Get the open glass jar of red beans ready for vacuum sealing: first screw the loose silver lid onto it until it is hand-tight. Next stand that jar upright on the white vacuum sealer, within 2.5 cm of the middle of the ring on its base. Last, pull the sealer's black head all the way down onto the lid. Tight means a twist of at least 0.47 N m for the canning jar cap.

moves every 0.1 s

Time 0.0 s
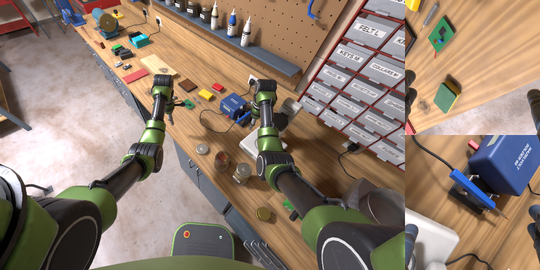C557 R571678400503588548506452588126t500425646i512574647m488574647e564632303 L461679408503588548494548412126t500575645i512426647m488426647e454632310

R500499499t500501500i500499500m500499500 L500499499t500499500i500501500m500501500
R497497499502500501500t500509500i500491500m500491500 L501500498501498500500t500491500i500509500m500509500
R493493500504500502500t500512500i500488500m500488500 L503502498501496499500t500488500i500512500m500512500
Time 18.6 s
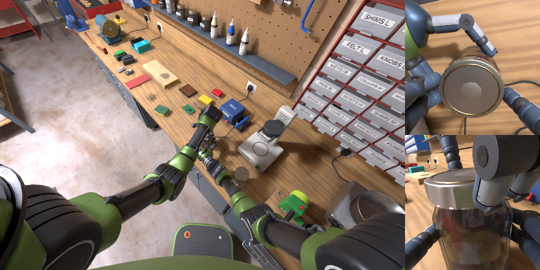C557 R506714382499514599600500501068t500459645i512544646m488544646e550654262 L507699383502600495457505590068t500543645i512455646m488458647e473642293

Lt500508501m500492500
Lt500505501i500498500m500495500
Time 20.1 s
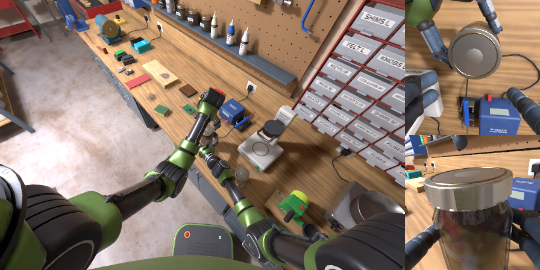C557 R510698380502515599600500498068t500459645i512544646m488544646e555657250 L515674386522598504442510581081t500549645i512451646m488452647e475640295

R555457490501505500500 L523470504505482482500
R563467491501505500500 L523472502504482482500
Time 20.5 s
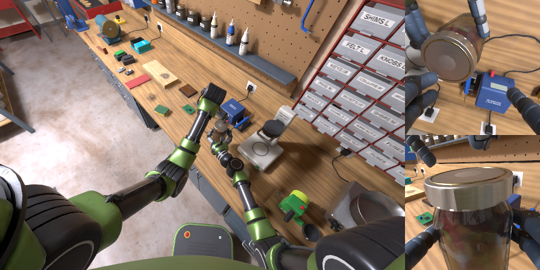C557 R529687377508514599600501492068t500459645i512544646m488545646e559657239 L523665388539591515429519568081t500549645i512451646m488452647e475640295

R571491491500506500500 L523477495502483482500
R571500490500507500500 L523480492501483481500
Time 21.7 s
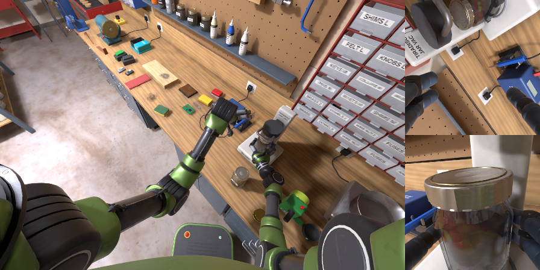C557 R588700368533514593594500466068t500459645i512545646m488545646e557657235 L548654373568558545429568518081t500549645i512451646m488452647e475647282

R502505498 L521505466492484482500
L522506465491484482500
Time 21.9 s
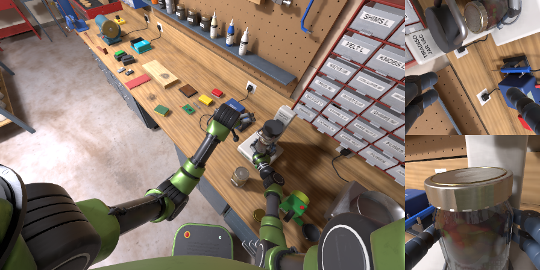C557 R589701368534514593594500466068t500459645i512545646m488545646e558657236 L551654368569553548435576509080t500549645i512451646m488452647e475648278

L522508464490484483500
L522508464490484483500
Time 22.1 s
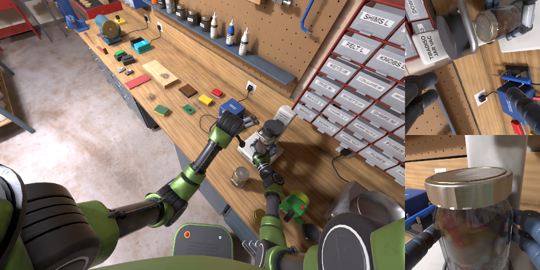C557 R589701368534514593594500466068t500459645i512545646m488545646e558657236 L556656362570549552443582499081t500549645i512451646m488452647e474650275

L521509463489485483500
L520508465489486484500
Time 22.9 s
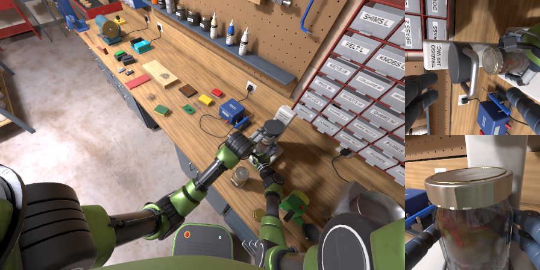C557 R589701368534514593594500466068t500459645i512545646m488545646e558657237 L566660347567542561469591472080t500549645i512451646m488452647e472653266

hold
hold
hold
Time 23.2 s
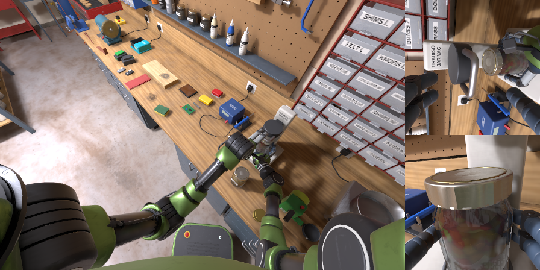C557 R589701368534514593594500466068t500459645i512545646m488545646e558657237 L566660346567542561469591472080t500549645i512451646m488452647e472653266

hold
L498499499
L497499499
hold
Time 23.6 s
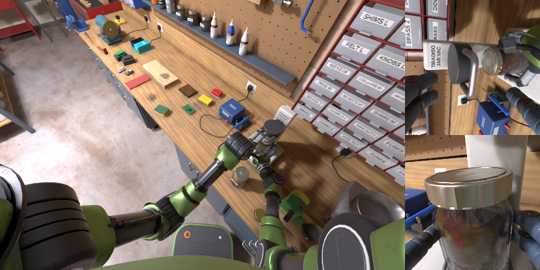C557 R589701368534514593594500466068t500459645i512545646m488545646e558657237 L565660346567542561469591472080t500549645i512451646m488452647e472653266

hold
hold
R499500498t500526495i500477497m500477497 L500500500t500496500i500505500m500504500
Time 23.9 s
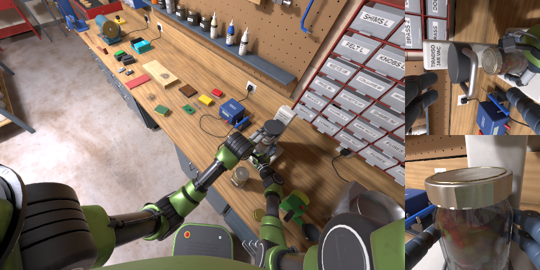C557 R589701368534514593594500466068t500459645i512545646m488545646e558657237 L565660346567542561469591472080t500549645i512452646m488452647e472653266

Rt500509499i500492500m500492500 L502502501t500488500i500512500m500511500
Rt500499500i500501500m500501500 L504504503t500488500i500512500m500511500
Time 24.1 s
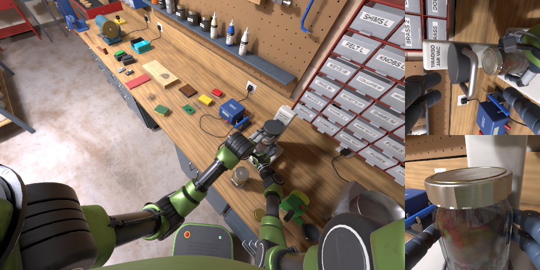C557 R589701368534514593594500466070t500458645i512545646m488545646e558657237 L566660347567542561469591472067t500543646i512458646m488458647e472653266

Rt500498500i500502500m500502500 L506506505t500488500i500512500m500512500
R499500499t500497500i500503500m500503500 L508507507t500488500i500512500m500512500
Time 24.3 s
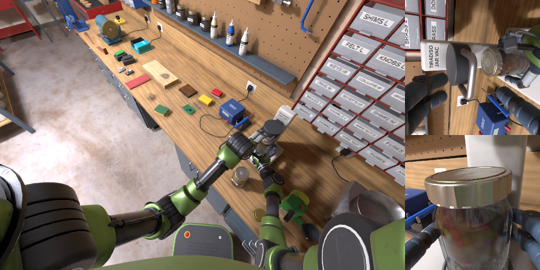C557 R589701368534514593594500466074t500456645i512547646m488547646e558657237 L567662348567542561469591472054t500536646i512465646m488464647e473652267

Rt500497500i500504500m500504500 L509508508t500488500i500512500m500512500
R499499498t500486500i500511500m500511500 L509508508t500488500i500512500m500512500
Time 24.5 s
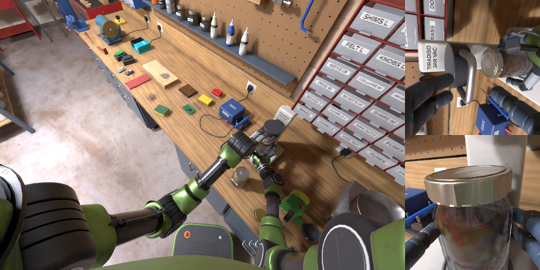C557 R589702368534514593594500466078t500454645i512549646m488549647e558657237 L569663350567542561469591472040t500529646i512472647m488471647e474652268

R498497497i500509500m500509500 L509509508t500488500i500512500m500513500
R496492490t500491500i500505500m500505500 L508509508t500498500i500501500m500502500
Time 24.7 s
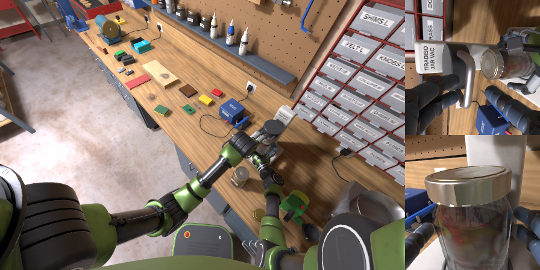C557 R589701367534514593594500466095t500444645i512556647m488556647e558657236 L570665351567542561469591472026t500522646i512478647m488478647e475651269

R493486483i500501500 L508509507t500491497i500507498m500508498
R490479472 L508508507t500496500i500503500m500504500
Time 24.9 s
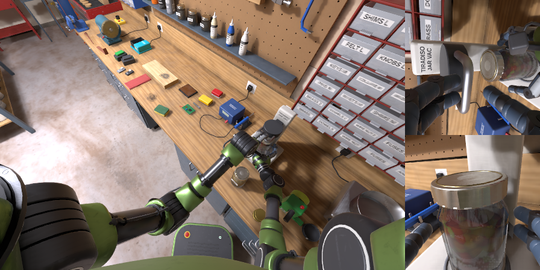C557 R588699364534514593594500466096t500443645i512556647m488556647e557657234 L572666352567542561469591472022t500519645i512480646m488480646e476651270

R491473463 L508507506i500504500m500505500
R501468458 L506507505t500499500i500502500m500503499
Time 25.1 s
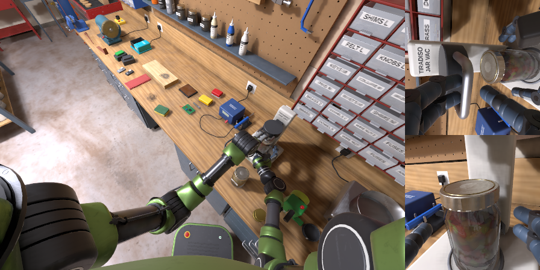C557 R587695358534514593594500466096t500443645i512556647m488556647e554657228 L574668354567542561469591472020t500518645i512480647m488481647e477650271

R514465458 L504505504t500487494i500511496m500512495
R528463461 Lt500478488i500519493m500519492
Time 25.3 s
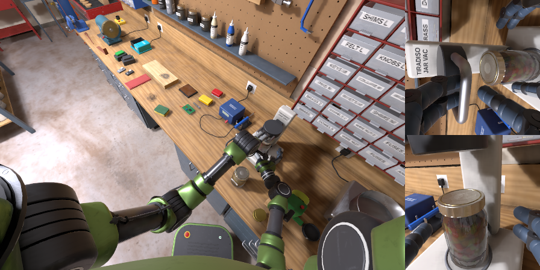C557 R589689352534514593594500466096t500443645i512556647m488556647e550655222 L575668355567542561469591472010t500511642i512484645m488484645e478650272

R537462464 Lt500482490i500516493m500516493
R539464468 Lt500489495i500513495m500514495
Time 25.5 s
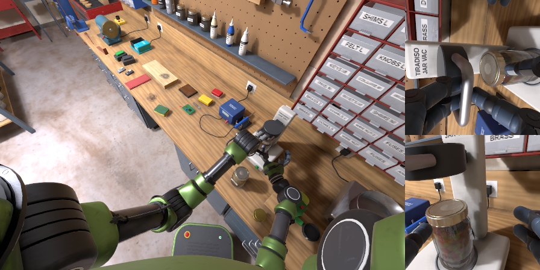C557 R595683346534514593594500466096t500443645i512556647m488556647e545654220 L575669355567542561469591472000t500504638i512489644m488489644e478649272

R536468471 Lt500515508i500495503m500495503
R525476478 Lt500519509i500493504m500493504
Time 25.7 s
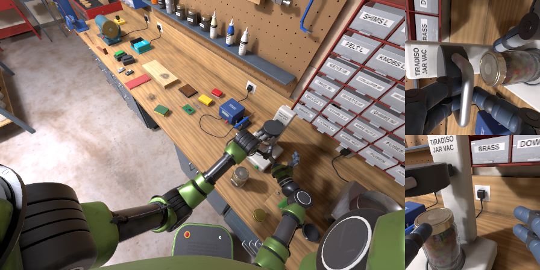C557 R601678341534514593594500466096t500443645i512556647m488556647e542654220 L575669355567542561469591472004t500509642i512488645m488488645e478649272

R515484485 Lt500520508i500492504m500492504
R507492493 L498499498t500506502i500496502
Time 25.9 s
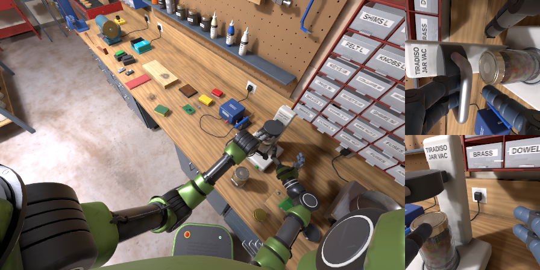C557 R604676340534514593594500466096t500443645i512556647m488556647e541654222 L574669355567542561469591472022t500522647i512483647m488483648e478650272

L500500499t500498499i500500499m500499500
L500505500t500495498i500502499m500501499
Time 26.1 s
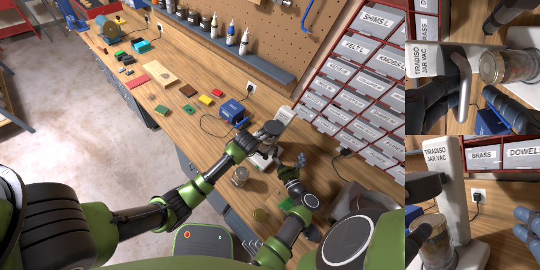C557 R605675339534514593594500466096t500443645i512556647m488556647e541654223 L575669355567542561469591472020t500520646i512483647m488482648e478650272

L500512499m500502499
L499522499
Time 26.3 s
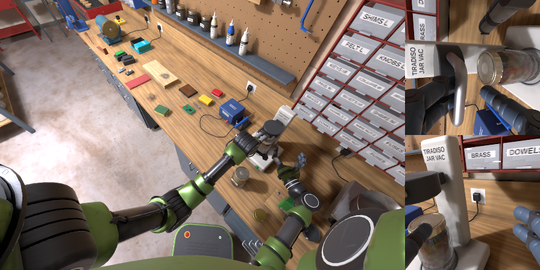C557 R605676339534514593594500466096t500443645i512556647m488556647e541654222 L575671355567542561469591472017t500518645i512483647m488483647e478650272

L498531498
L498536498
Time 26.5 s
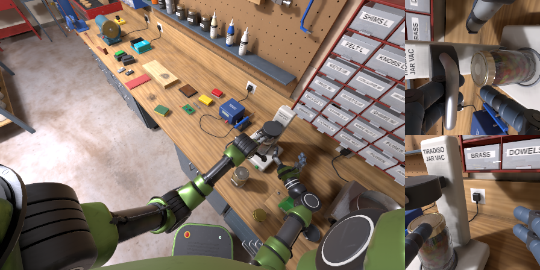C557 R605676339534514593594500466096t500443645i512556647m488556647e541654222 L575676355567542561469591472018t500518645i512482647m488482647e477650271

L497538498
L497533498i500503499m500503499
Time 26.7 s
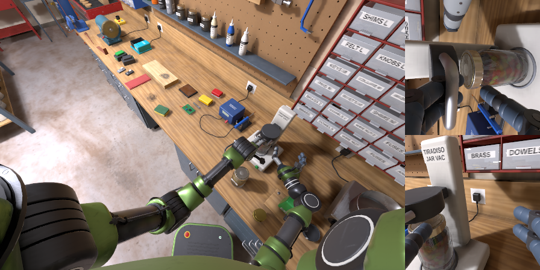C557 R605675339534514593594500466096t500443645i512556647m488556647e541654222 L575682355567542561469591472018t500518645i512482647m488482647e477650271

L497527498i500504499
L498519498m500504498
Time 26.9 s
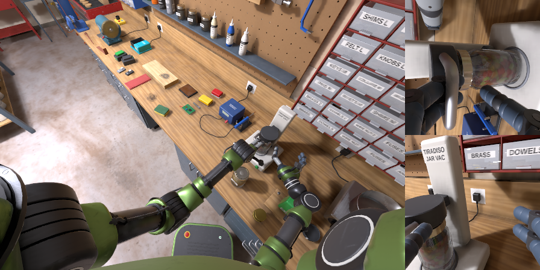C557 R605676339534514593594500466096t500443645i512556647m488556647e541654222 L575686355567542561469591472018t500518645i512482647m488482647e476650270

L498512498
Li500504499m500504499
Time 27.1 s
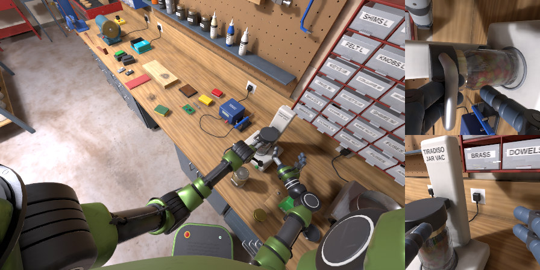C557 R605675339534514593594500466096t500443645i512556647m488556647e541654222 L575688355567542561469591472018t500518645i512482647m488482646e476650270

Li500505499
Lm500505499
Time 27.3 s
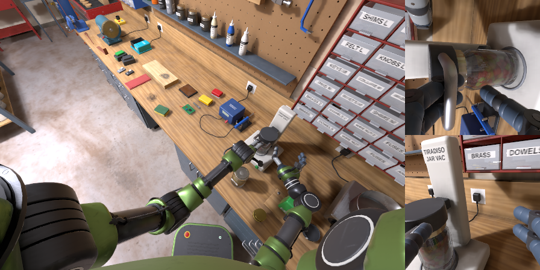C557 R605675340534514593594500466096t500443645i512556647m488556647e541654222 L575688355567542561469591472018t500518645i512482647m488482647e476650271

R499499499 Li500506498
Lm500506498
Li500507498m500507498
L497502498t500509500i500496499m500496499
L497500498t500516500i500487499m500487499
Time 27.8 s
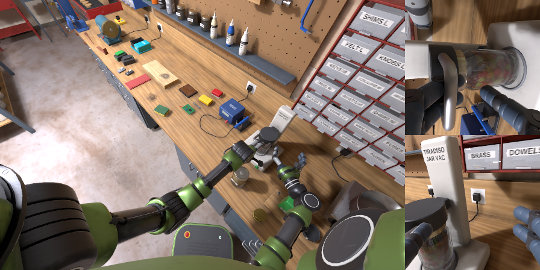C557 R605675339534514593594500466096t500443645i512556647m488556647e541654222 L575688355567542561469591472020t500519645i512482647m488482646e476650271

L498498498i500485499m500485499
L499492498i500486499m500486499
